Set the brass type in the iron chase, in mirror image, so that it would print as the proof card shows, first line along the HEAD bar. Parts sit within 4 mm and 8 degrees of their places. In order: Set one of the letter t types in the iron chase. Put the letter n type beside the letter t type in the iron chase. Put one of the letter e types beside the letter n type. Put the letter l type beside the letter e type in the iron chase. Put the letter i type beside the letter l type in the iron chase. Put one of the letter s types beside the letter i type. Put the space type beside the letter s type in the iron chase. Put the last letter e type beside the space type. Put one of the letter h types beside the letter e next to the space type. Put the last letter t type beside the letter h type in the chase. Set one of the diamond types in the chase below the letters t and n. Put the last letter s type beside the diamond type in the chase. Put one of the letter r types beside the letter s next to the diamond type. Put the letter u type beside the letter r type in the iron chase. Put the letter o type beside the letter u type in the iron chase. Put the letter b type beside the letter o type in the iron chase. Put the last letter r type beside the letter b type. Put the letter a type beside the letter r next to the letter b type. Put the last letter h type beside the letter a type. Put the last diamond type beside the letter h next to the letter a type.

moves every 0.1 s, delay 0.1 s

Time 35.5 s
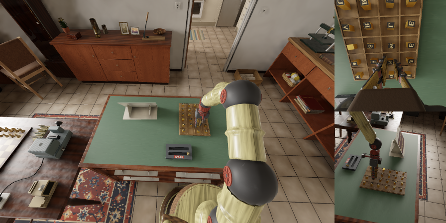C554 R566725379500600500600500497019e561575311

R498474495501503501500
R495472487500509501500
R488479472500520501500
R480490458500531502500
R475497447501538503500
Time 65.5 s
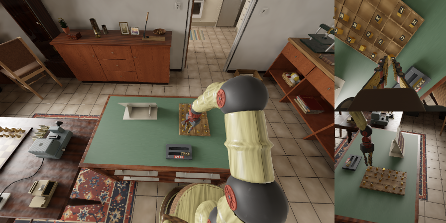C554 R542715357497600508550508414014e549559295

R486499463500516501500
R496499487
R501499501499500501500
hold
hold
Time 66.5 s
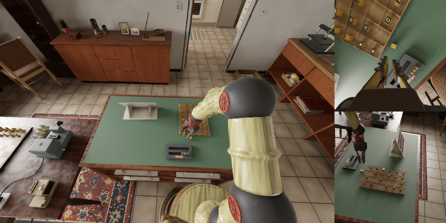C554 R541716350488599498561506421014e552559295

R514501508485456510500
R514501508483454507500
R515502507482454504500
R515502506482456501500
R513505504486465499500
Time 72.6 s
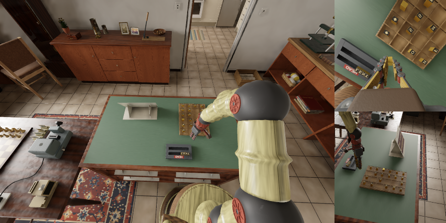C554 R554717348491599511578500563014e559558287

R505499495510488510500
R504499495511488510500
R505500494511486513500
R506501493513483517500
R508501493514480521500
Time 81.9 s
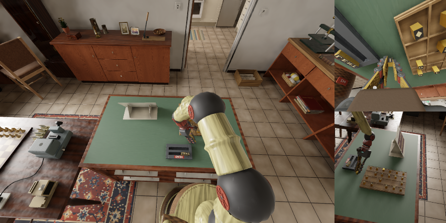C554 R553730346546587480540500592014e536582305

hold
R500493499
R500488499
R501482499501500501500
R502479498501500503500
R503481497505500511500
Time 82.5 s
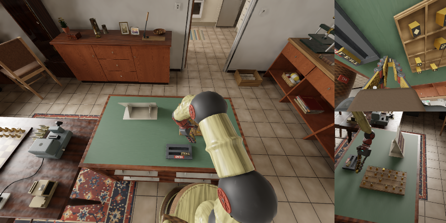C554 R553725346545587481540500592014e537576301

R505486497508500519500
R506492496510501523500
R506496497510501523500
R505498498509500522500
R505497498509500521500
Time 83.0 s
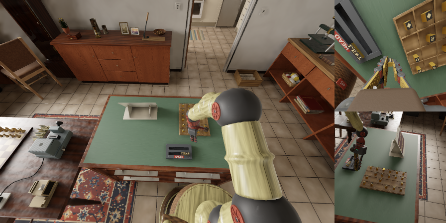C554 R555721345511599495540500592014e552564291

R505498497510500521500
R506499497510500521500
R506500497509500521500
R505500498509500521500
R505501497511500523500
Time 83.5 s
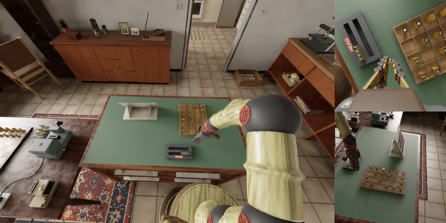C554 R557721344473596511540501592014e567566283

R505502497514500530500
R506504497516501534500
R507507498513501527500
R505511499508501516500
R501513499504500507500
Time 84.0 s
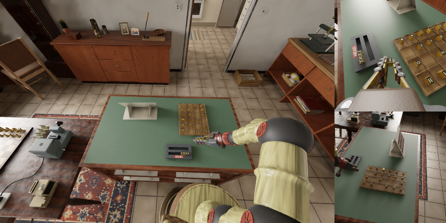C554 R559724344432567529540500592014e584586283

R498513498
R499508498
R499503498
Re494510490
R500499499
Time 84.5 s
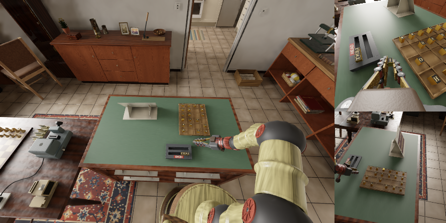C554 R560729343430564531540500592014e586590283

hold
hold
hold
hold
R500498500
hold
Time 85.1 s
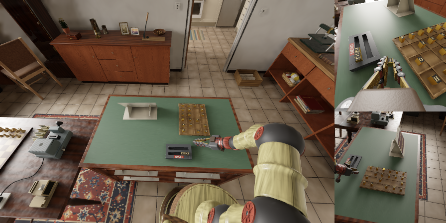C554 R560729343430564531540500592014e586591283

hold
R499499499
R499500499
R500502499
R500503499
Re499508498
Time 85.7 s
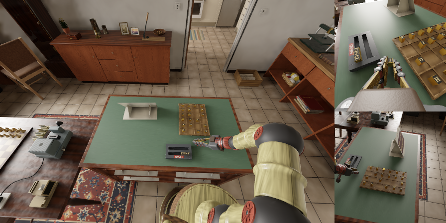C554 R560730344430564531540500592014e586592283

R500498499
hold
hold
hold
hold
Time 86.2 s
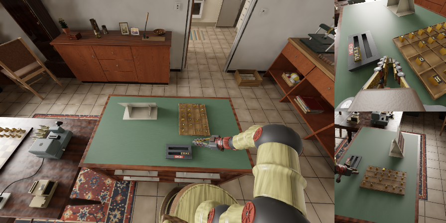C554 R559730344430564531540500592014e585592283

hold
R500499499500500500515
hold
hold
hold
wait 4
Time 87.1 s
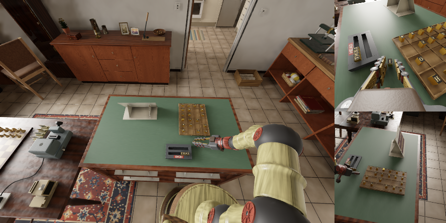C554 R560730344430564531540500592029e585592283

hold
R500496499
R500491499
R500485499
R500481498500501500500
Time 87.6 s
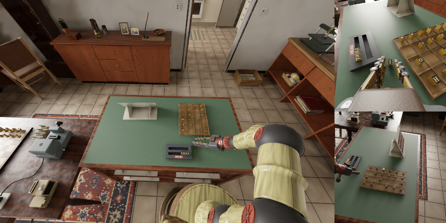C554 R559727343430564531540500592029e585589281

R500479499499503499500
R500481500499506498500
R499486500499505498500
R499493499499502499500
hold
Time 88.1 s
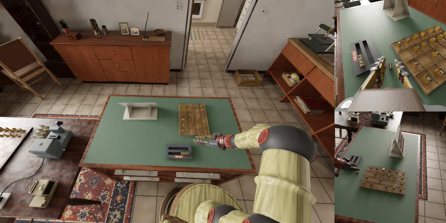C554 R560720344434567535546500589030e581582276

hold
hold
hold
R500498498500500500503
R499499500497510496500
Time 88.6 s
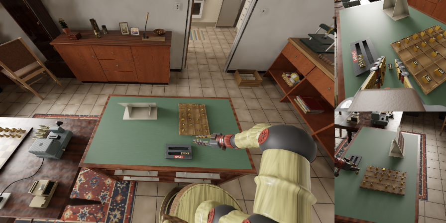C554 R559720344434567534546500589030e581582276

R498499502493524489500
R496498501488534485500
R497499500484539484500
R498501500481541486500
R499501501479540489500
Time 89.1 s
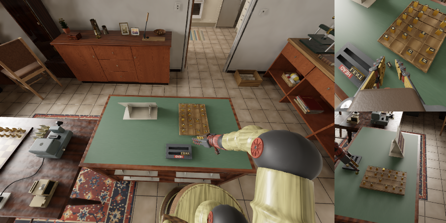C554 R559720346477588543589501546032e564568268

R499500502483532493500
R499500502490519497500
R500500499495509499500
R500498496497505500500
R500498497498505500500
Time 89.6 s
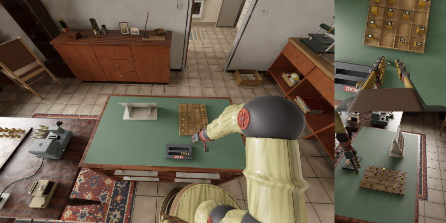C554 R558721345496595530599500514032e558559282

R500499500498505500500
R500499500497505500500
R500499500497505500500
R500500499497505500500
R500499498497505500500
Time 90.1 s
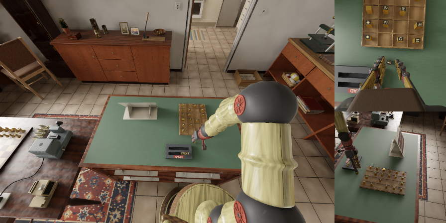C554 R557721345498597525600500504032e557556290

R500499499497505500500
R500499499497505500500
R500500499497505500500
R500500499498505500500
R501499499498505499500
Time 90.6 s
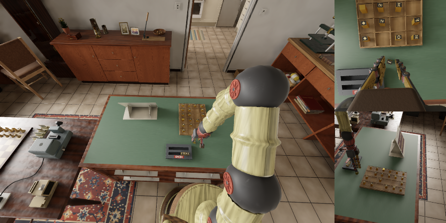C554 R557721345501598520600500495033e556554299

R500498498498506500500
R499501497496507500500e498504508
R499500499495509501500
R497500493493511501500
hold
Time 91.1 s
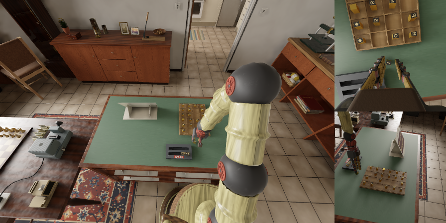C554 R558722346504599516599498485032e555554301

hold
hold
hold
hold
hold
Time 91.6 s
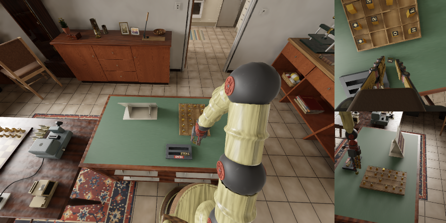C554 R557722345503599512598499479032e555554302

R501499499
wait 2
R500494498500501499500
R501489498500501498500
R501484499499500497500
R501482499499500496500
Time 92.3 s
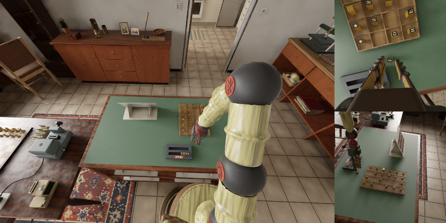C554 R557719344505599512598497478032e554552299

R501481500499501495500
R501483499499501496500
R501488499
R501494498500500499500
hold
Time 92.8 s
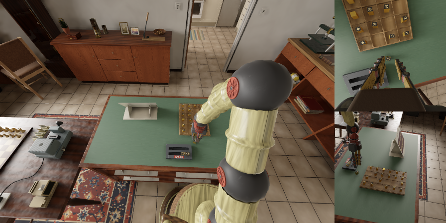C554 R557711345511599510597491478033e552548294

hold
hold
R501498499
R501498500
R502499501501500500500
R503499503502499499500
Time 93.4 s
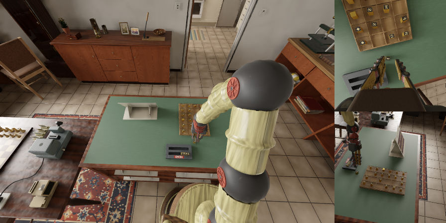C554 R557711345512599510597491478032e552548294

R503499505503499499500
R503499506504499500500
R504499507504498500500
R504499509504498500500
R502499510505498500500
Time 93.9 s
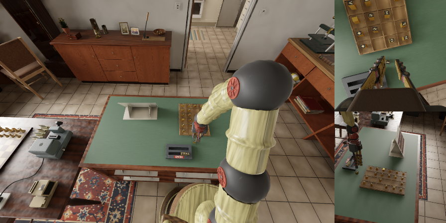C554 R558712349512598516598491480032e552549294

R501499510506498501500
R499499510506497502500
R497499510505497503500
R495501508505497504500
R493501507505497505500
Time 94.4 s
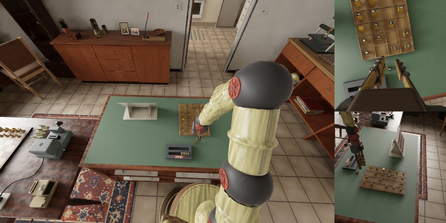C554 R558712355508596526599496484033e554550295

R490500505504497506500
R488499504503497507500
R487499504502498507500e503503506
R486499503501499508500e503503504
R486498500500500508500e502503502
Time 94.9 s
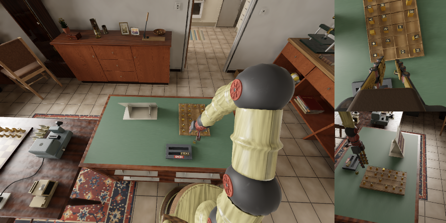C554 R551712358495595531599509488032e555551295

R486497498498501508500
R487497497497502508500
R489498496496502507500
R492498494495502505500
R495498490494503504500
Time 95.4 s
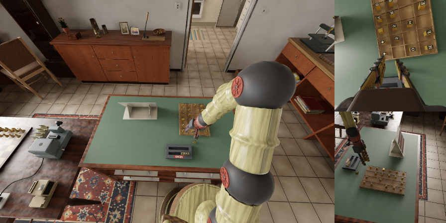C554 R544711358483595526597521485033e556550296

R497499489494504503500
R500499489493504502500
R503500488492504500500
R507500488493504498500
R509500488493504497500
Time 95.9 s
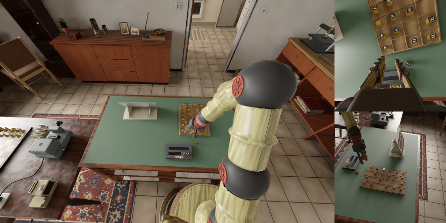C554 R544711352482597514595521476032e556550296

R511499489493504497500
R512499490494504496500
R513499491495505495500
R513499493496504495500
R513498494497504495500
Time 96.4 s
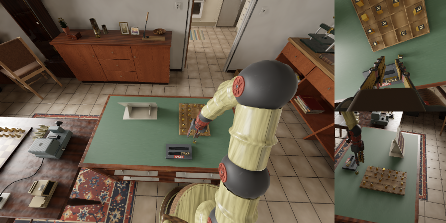C554 R550711347490599505593511466032e556550296

R512498495497504495500
R511498495498503495500
R509498496498502496500
R507498497499502497500
R506498498499501498500
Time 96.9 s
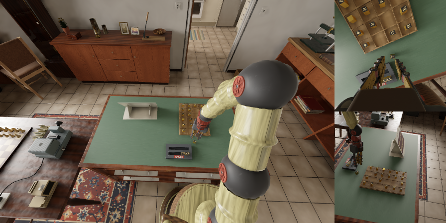C554 R555711345498600501592502461032e556550296

hold
R502498499500500499500
hold
hold
R500499498
